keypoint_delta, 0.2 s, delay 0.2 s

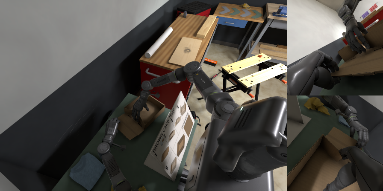R -28 852 539, 10 98 -15, -68 -4 -73, 96, tips 15 -12 123, 21 106 124, 4 106 125, -13 107 122, -28 105 102. L -196 851 464, 9 74 67, -10 67 -73, 12, tips 15 -35 123, 21 -60 125, 4 -64 125, -13 -65 121, -28 -61 110. Base. Camera 1689, -2 76 65, 100 2 0

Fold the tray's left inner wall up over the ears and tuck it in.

R501514501501500500501500500t500499499i500500500m500500500r500500500l500500500 L500500500500497503499503496t500497500i500501500m500502499r500500500l500501500 B500500500
